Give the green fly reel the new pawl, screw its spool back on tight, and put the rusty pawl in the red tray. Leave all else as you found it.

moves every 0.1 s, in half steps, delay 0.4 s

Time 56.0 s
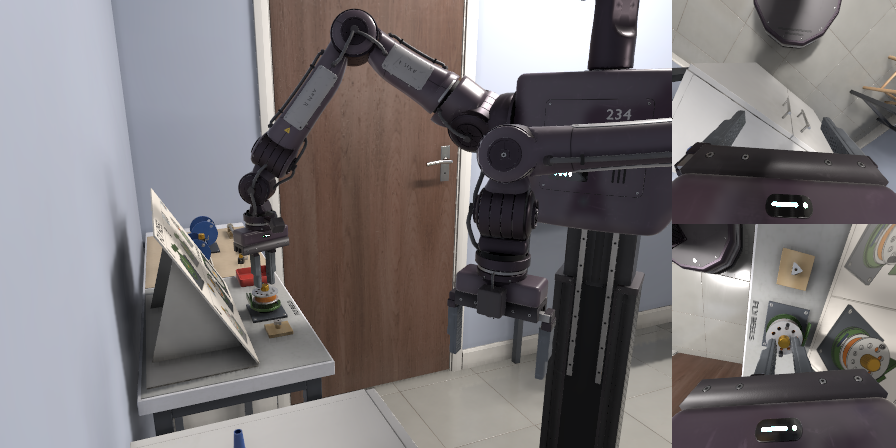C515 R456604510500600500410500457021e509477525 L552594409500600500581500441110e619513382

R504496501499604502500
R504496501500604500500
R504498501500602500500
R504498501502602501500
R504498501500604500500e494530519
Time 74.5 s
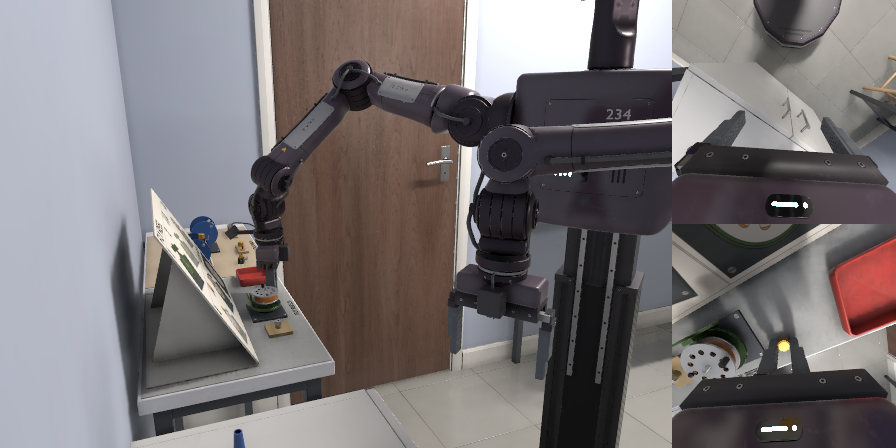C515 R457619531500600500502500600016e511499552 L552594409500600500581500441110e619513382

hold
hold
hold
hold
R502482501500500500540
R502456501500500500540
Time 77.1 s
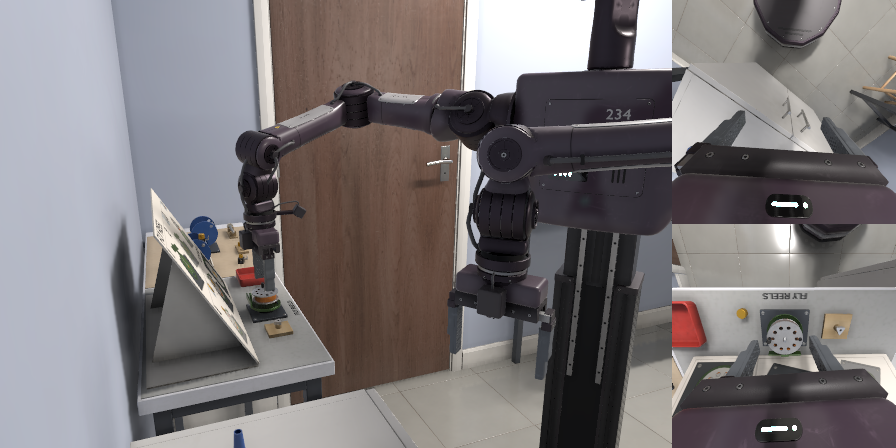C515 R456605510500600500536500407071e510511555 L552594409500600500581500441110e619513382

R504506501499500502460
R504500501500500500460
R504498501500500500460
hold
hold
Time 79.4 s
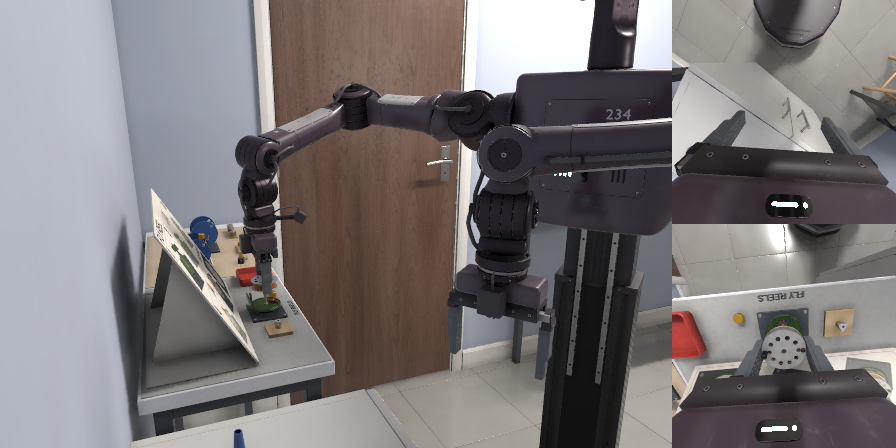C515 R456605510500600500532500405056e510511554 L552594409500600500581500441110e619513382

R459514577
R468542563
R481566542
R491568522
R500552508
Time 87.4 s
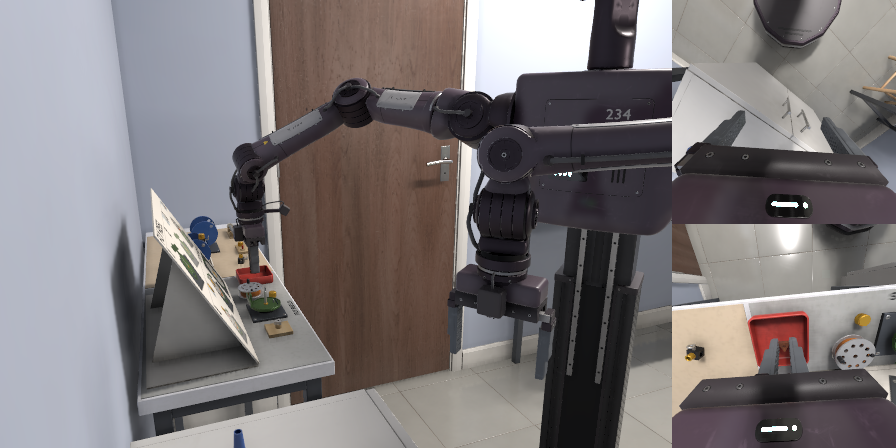C515 R443615558501600500532500405014e511509555 L552595409500600500581500441110e619513382

hold
R504498499
hold
hold
hold
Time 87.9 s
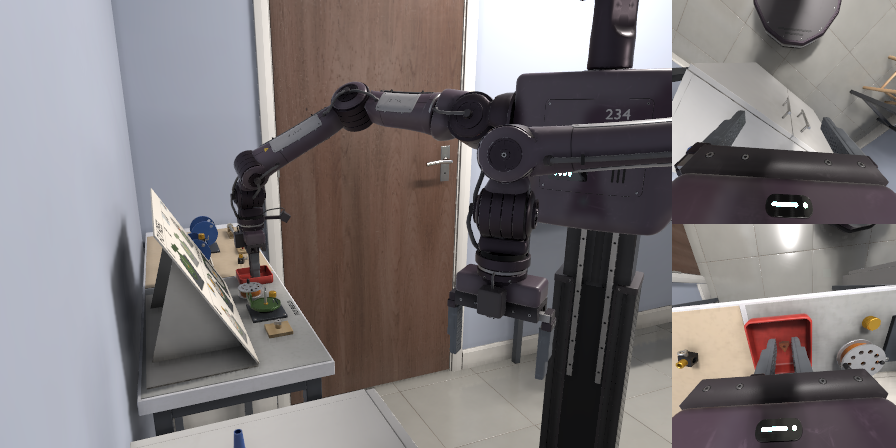C515 R443618558500600500532500405024e510511555 L552594409500600500581500441110e619513382

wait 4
R506484500
R506472500
R504460499
R505454497
R512446483
R518442462
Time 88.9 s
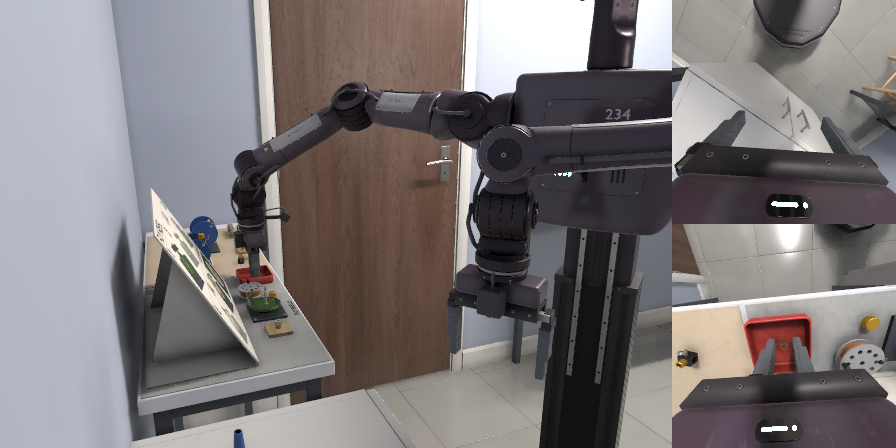C515 R443617558500600500532500405024e511510555 L552595409500600500581500441110e619513382

R526456435
R535478414
R537492407
R536498404
R536498404
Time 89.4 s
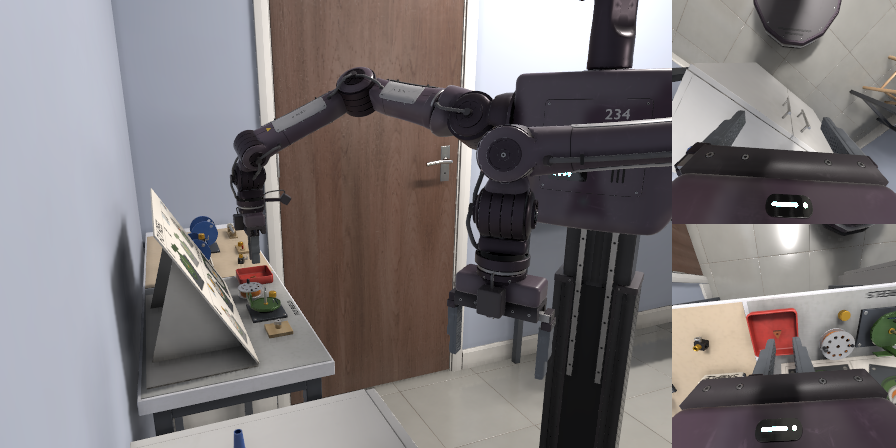C515 R444605553500600500532500405024e514502557 L552594409500600500581500441110e619513382

R536498404
R535498406
R537498407
R536498404
R535498408
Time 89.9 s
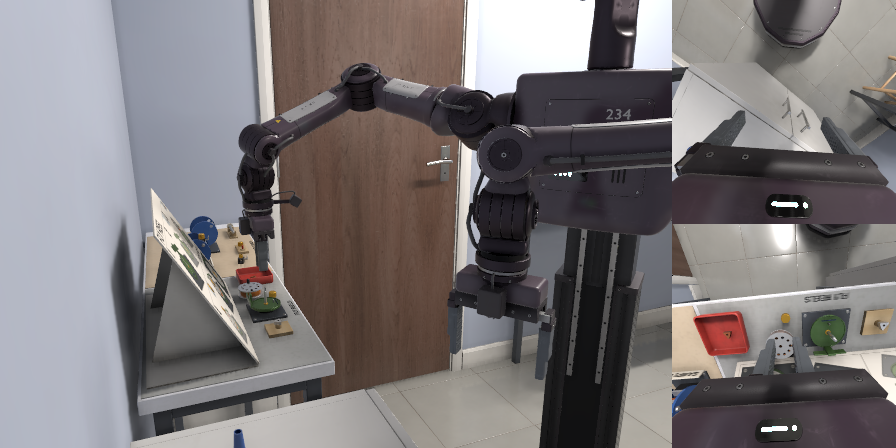C515 R453602528500600500532500405024e515501558 L552595409500600500581500441110e619513382

R527502433
R519504460
R513504471
R513502471
R513504471
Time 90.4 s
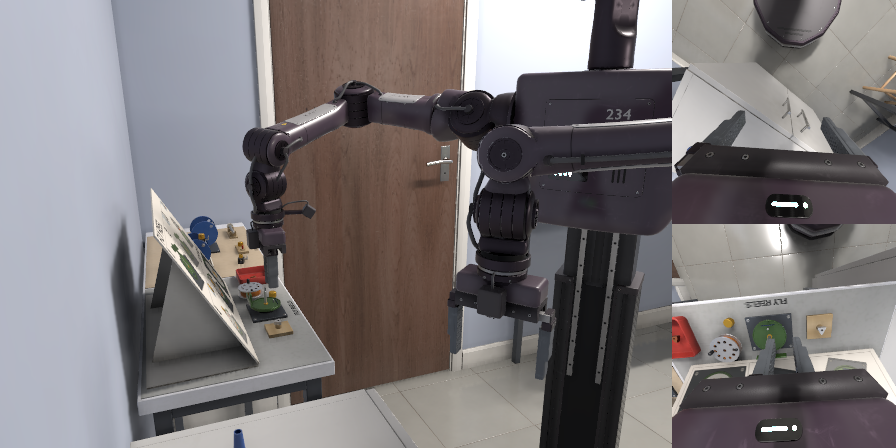C515 R462602501500600500532500405024e510512554 L552595409500600500581500441110e619513382

R515510471e488526479 Le497500503
R513524473e488526479
R511532476e489524480
R508522488500498500500e492516485
hold
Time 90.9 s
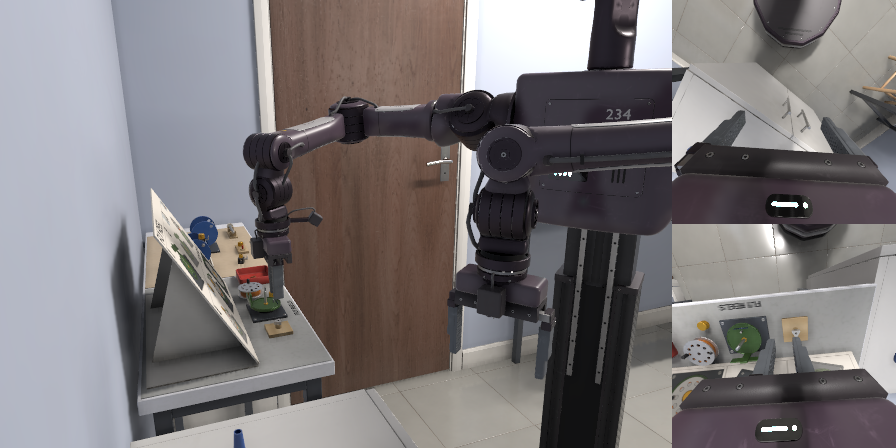C515 R465603491500600500532500405024e507520550 L552594409500600500581500441110e619513382

hold
hold
hold
hold
R502498501
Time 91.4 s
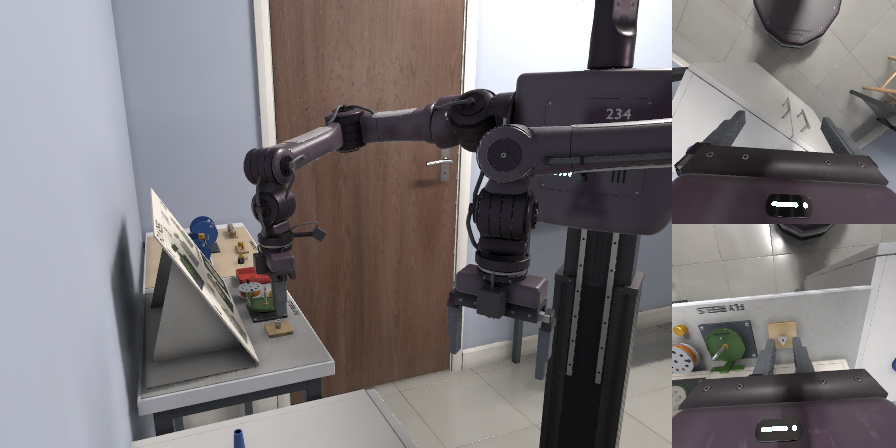C515 R467609486500600500533500406024e505524547 L552594409500600500581500441110e619513382

R502498501
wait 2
R499510502
R497522501
R499524502500502500500
R501518503
R504512501
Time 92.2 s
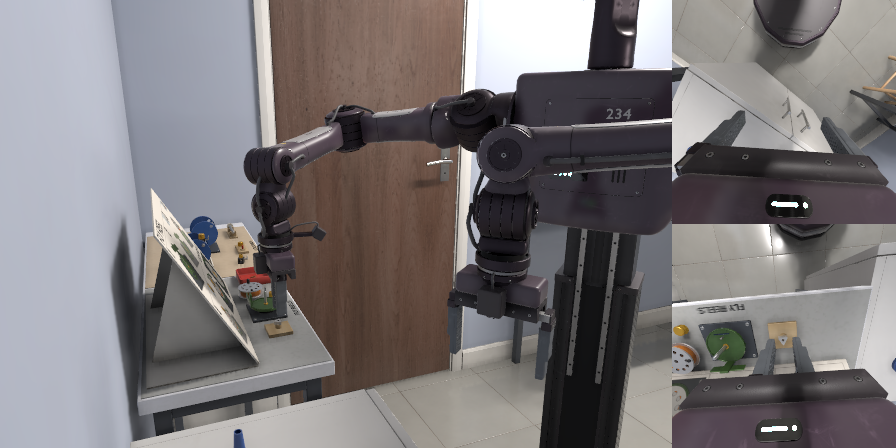C515 R467609487500600500533500406024e505523547 L552595409500600500581500441110e619514382

R504506501
R504502501
R502500501
hold
R502498501500500500476
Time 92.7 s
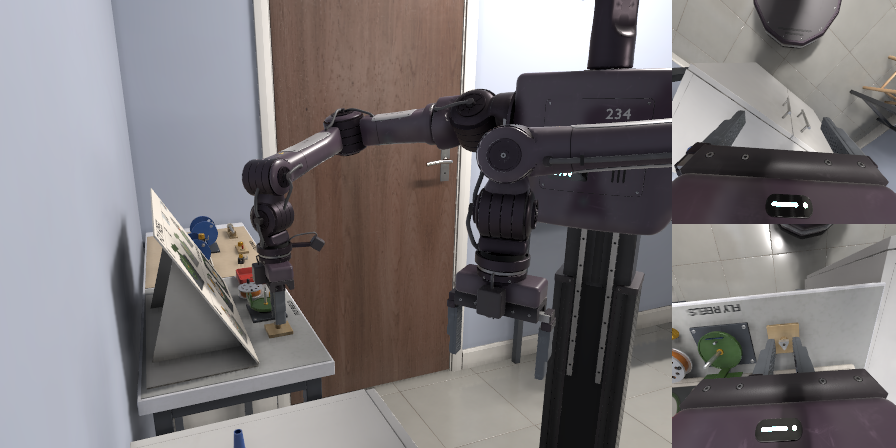C515 R466615487500600500532500405024e505525546 L552595409500600500581500441110e619513382

hold
hold
hold
hold
hold
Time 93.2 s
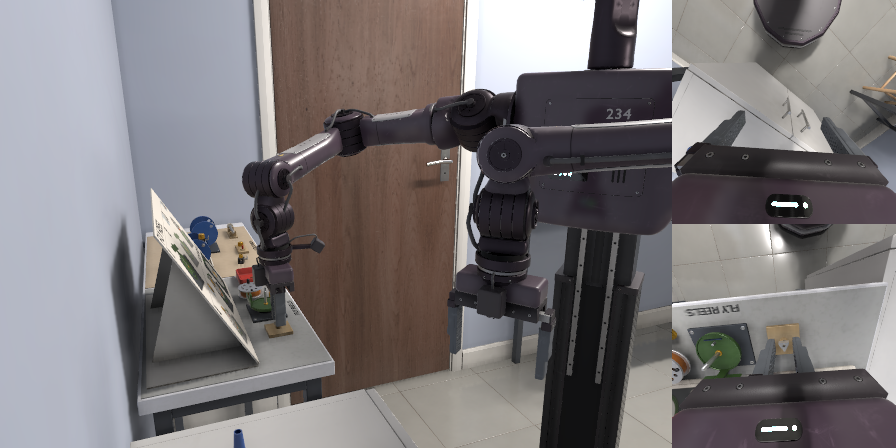C515 R466615487500600500532500405024e505526546 L552595409500600500581500441110e619513382

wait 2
R504492501
R504486501
R504480501
R503476503
R499460516
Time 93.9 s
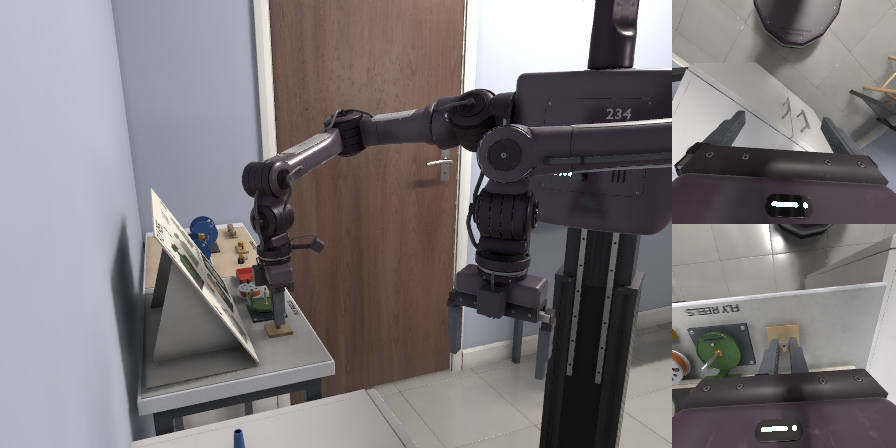C515 R466615487500600500532500405014e505526546 L552595409500600500581500441110e619513382

R496450534
R489460562
R485480583
R484504587
R485520577
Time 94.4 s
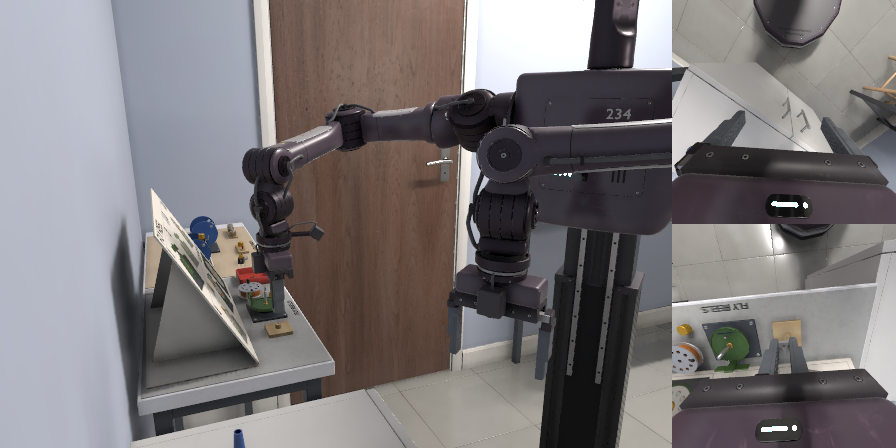C515 R466608489500600500532500405014e505523548 L552595409500600500581500441110e619513382

R491530550
R497532524499498502500
R501520509
hold
hold
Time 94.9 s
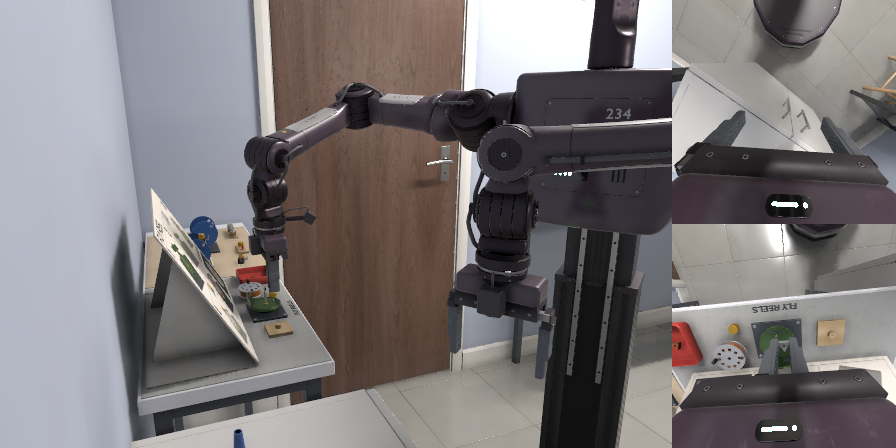C515 R461608510501600500532500405014e512511556 L552594409500600500581500441110e619514382

R504498501
hold
R504502501
R504506501
R504506499
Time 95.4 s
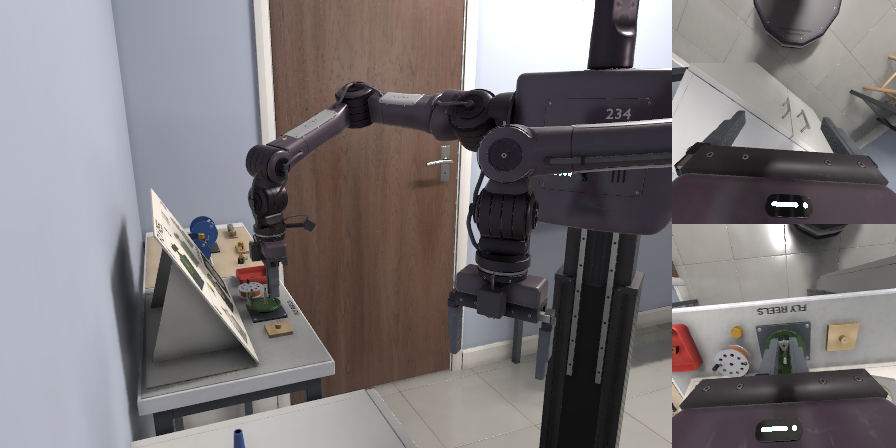C515 R461611511500600500533500406014e512510557 L552595409500600500581500441110e619514382

R503504499
R502502501
hold
R502500501500500500500
hold
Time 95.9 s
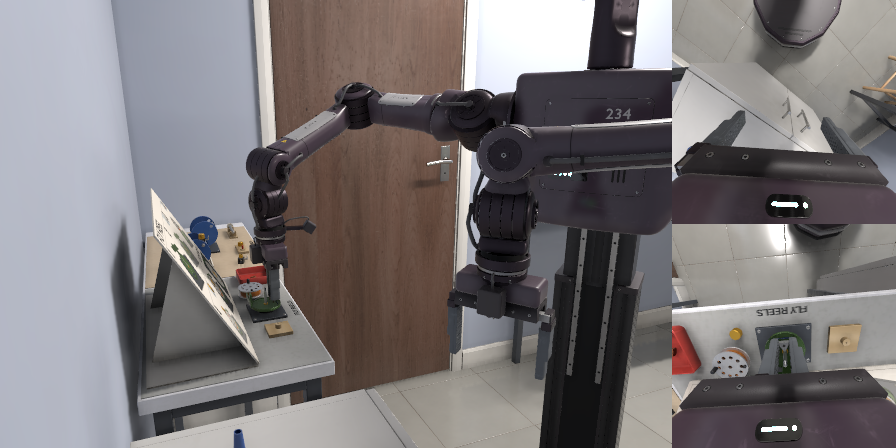C515 R461613511500600500533500406014e511511556 L552595409500600500581500441110e619514382

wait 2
R504500501
R504504501
R504504501
R502504501
hold
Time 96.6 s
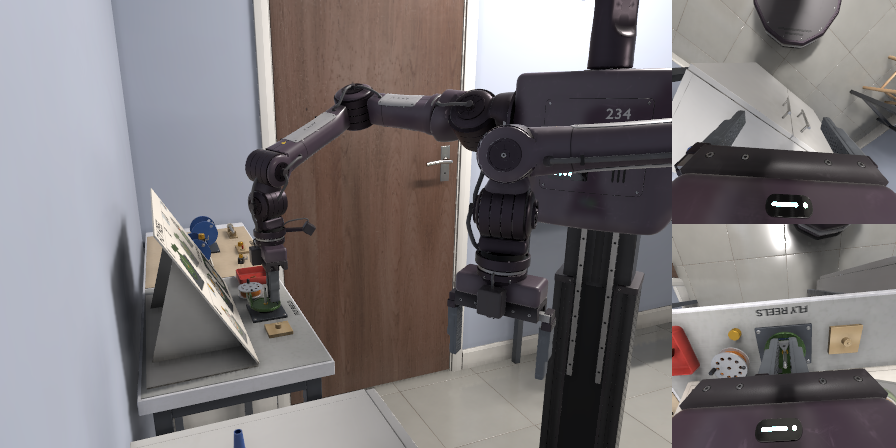C515 R461613511500600500533500406014e511511556 L552595409500600500581500441110e619514382

hold
hold
R504500501500500500510
R504500501500500500508
hold
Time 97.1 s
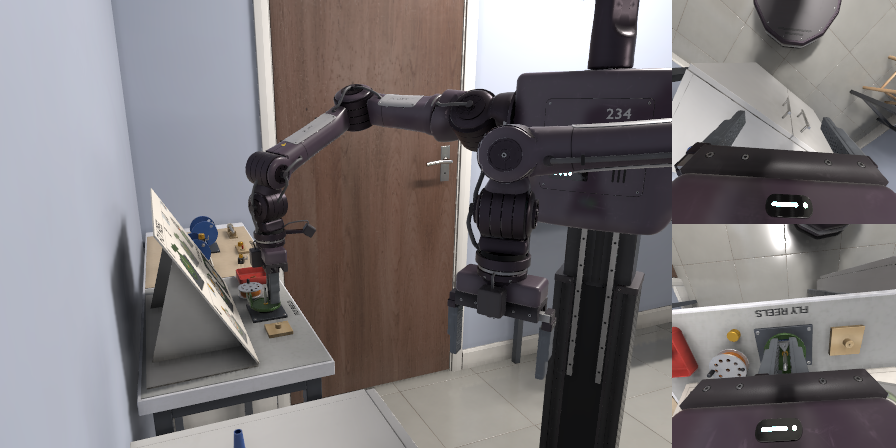C515 R461614511500600500533500406014e511512556 L552594409500600500581500441110e619513382

hold
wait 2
R504492501
R504476501
R496456505500500500540
R490444514500500500540
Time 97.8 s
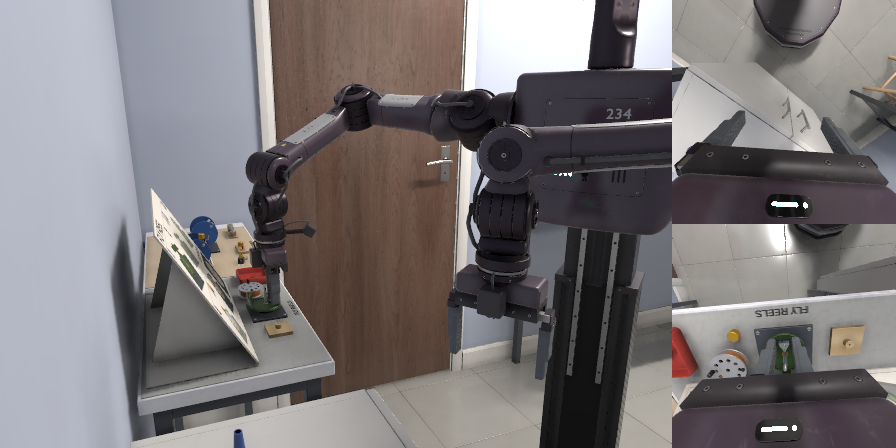C515 R461615511500600500533500406022e511512556 L552595409500600500581500441110e619514382

R476450530500500500540
R459466550500500500540
R450484562500500500540
R448500561500500500538
R459514552
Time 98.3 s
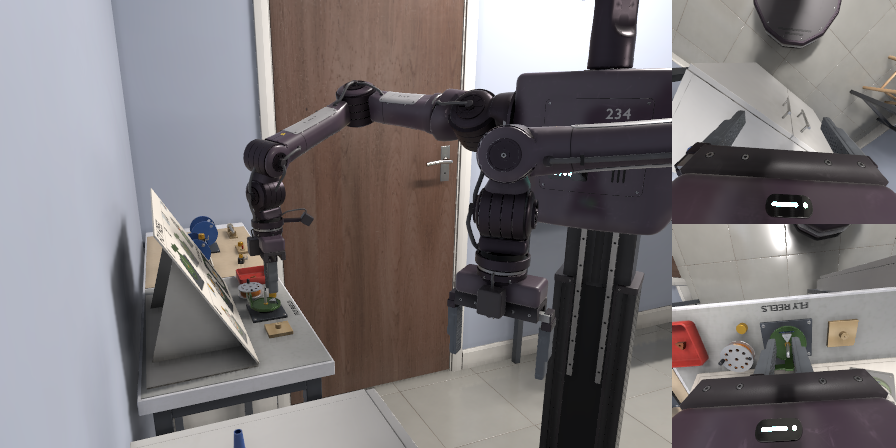C515 R460607513500600500533500406022e512509557 L552595409500600500581500441110e619514382

R475524534
R488522519
R498510508
hold
hold
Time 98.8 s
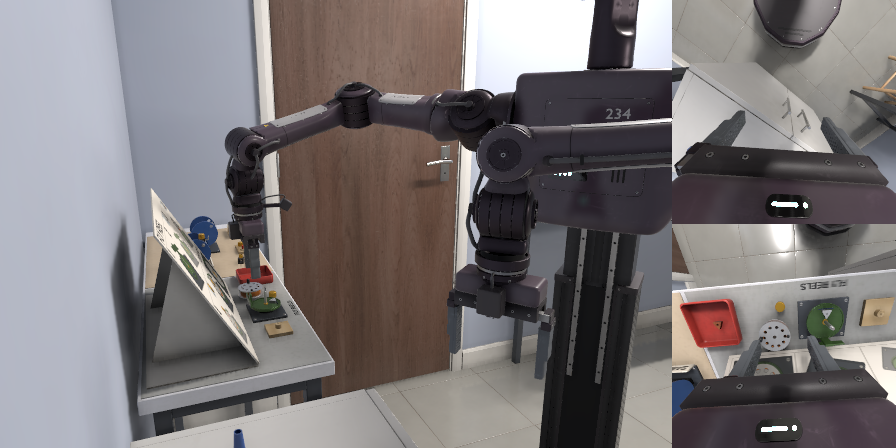C515 R446604528501600500533499406068e511511556 L552594409500600500581500441110e619514382

hold
R504510501
R504524501
R504534499
R504536499
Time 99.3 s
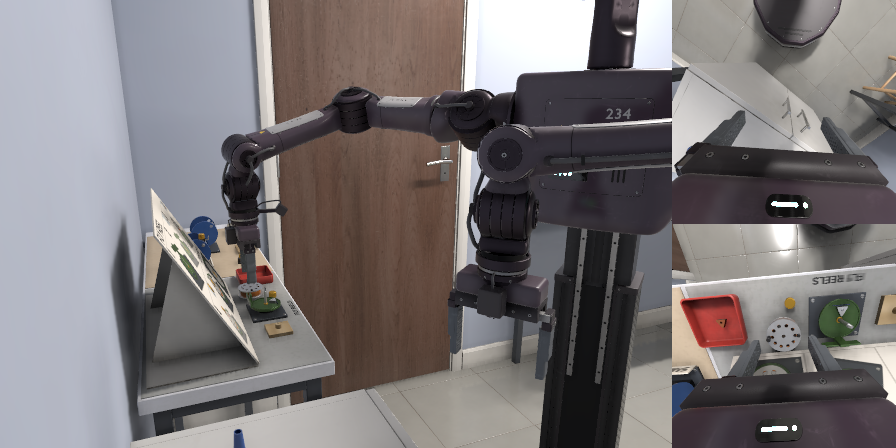C515 R444607530501600500533500406068e510513555 L552594409500600500581500441110e619514382

R504530501
R504522501
R504514501
R504508501
hold
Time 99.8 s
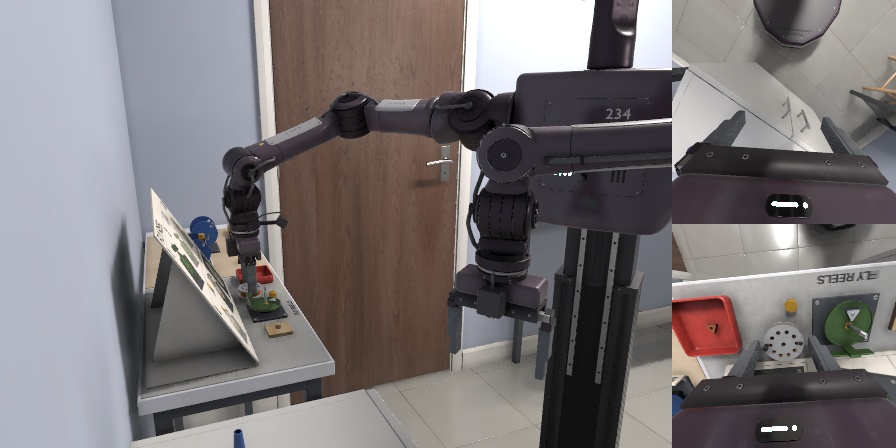C515 R444615530501600500533500406068e509516553 L552595409500600500581500441110e619514382

hold
R504498501499500502460
R504498501499500502460
R504496501500500500460
hold
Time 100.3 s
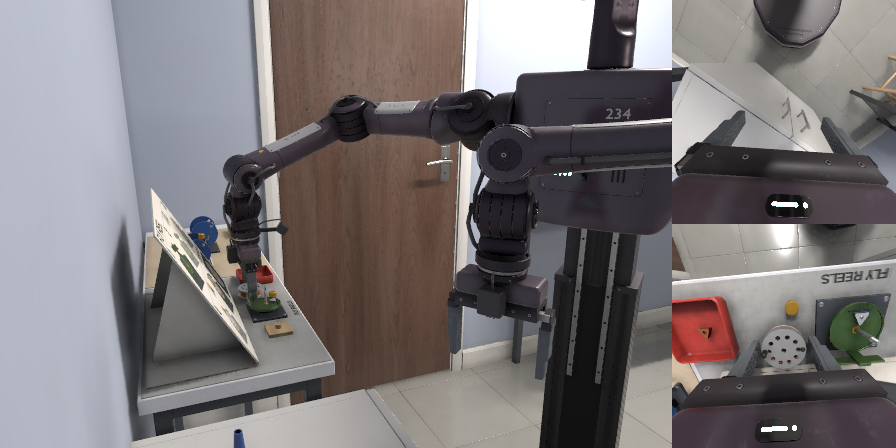C515 R444619530501600500533500406068e508518552 L552595409500600500581500441110e619514382

R503498499500500500460
R504498499500500500490
R504498501500500500490
R504498501500500500490
hold
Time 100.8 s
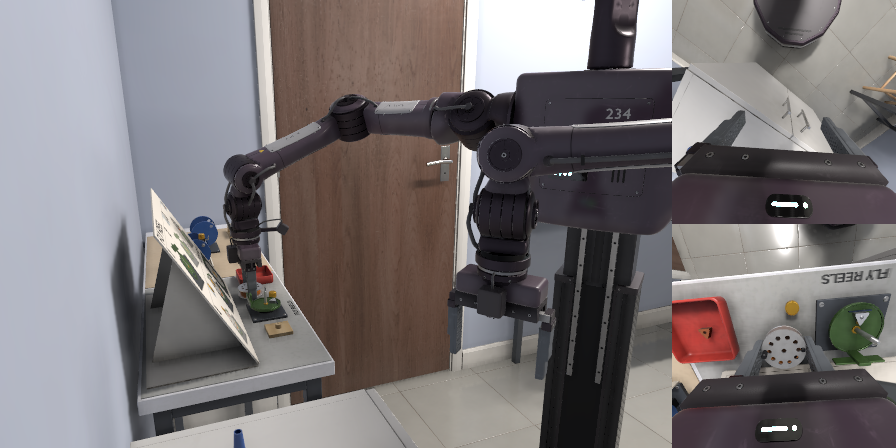C515 R444618530500600500533500406056e508517553 L552594409500600500581500441110e619514382

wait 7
R506498500
hold
hold
hold
R504490501
R504478501
R504462501
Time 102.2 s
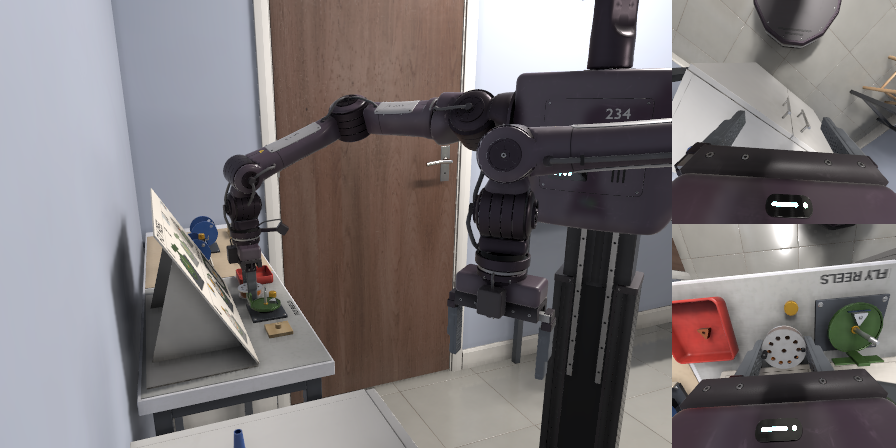C515 R444619530501600500533500406056e508518553 L552595409500600500581500441110e619514382

R506450502
R509436492
R515430479
R529446459
R540466437
R544486432
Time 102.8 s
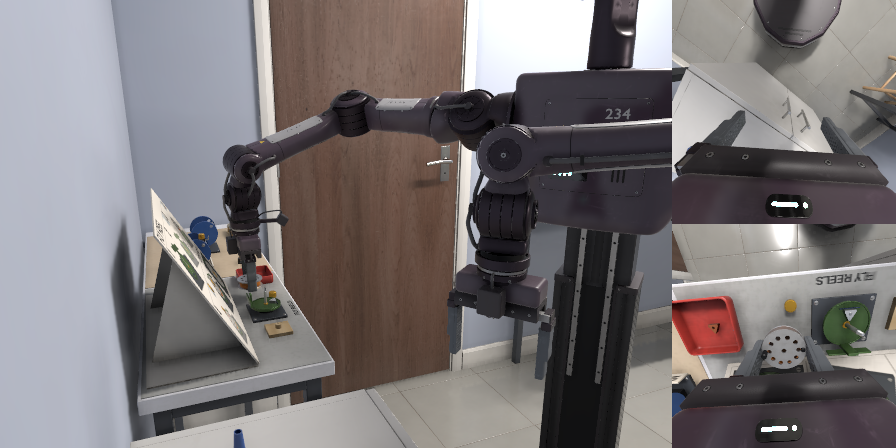C515 R445612530501600500533500406056e510514554 L552595409500600500581500441110e619514382

R542500438
R533510454
R521514471
R513510485
hold
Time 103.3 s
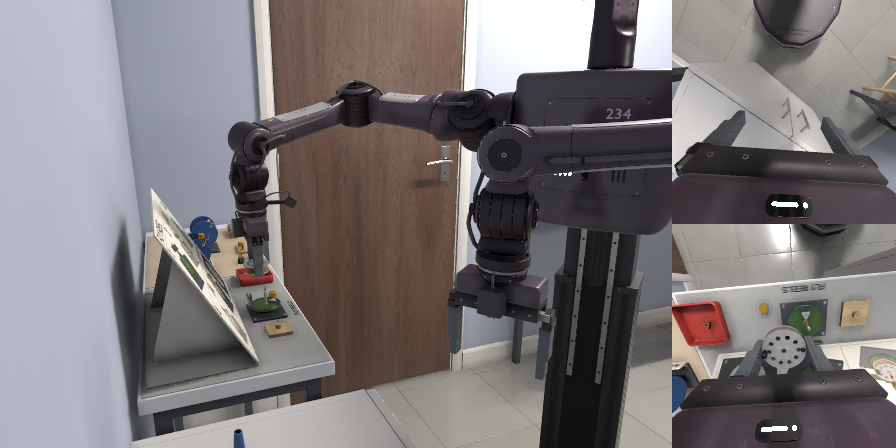C515 R453600515500600500533500406056e511511556 L552595409500600500581500441110e619514382

hold
hold
R502502501
R502508501
R502510501
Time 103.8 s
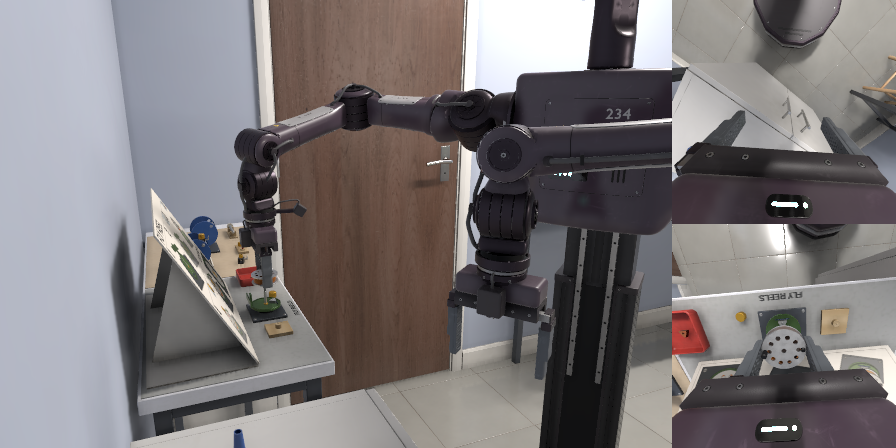C515 R457602510501600500533500406056e511512555 L552594409500600500581500441110e619513382

R501508503
R503506503
R504506501
hold
R504500501
hold
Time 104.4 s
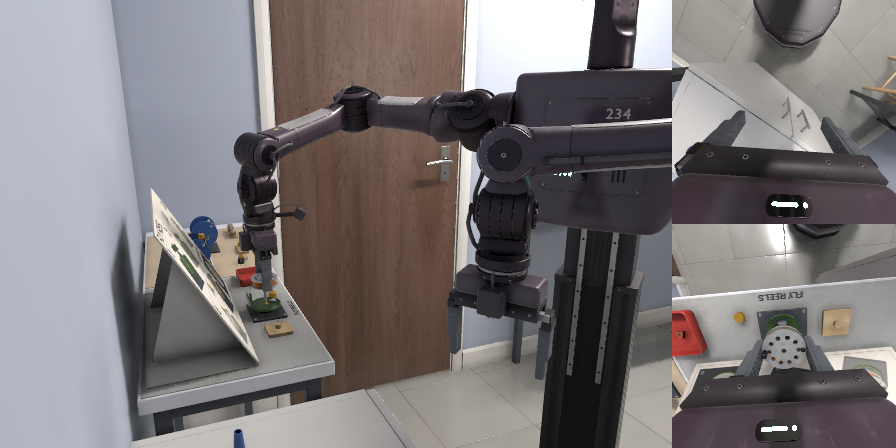C515 R456605510501600500533500406056e510513555 L552595409500600500581500441110e619514382

hold
R504508501
R504520501
R504524501
R504522499
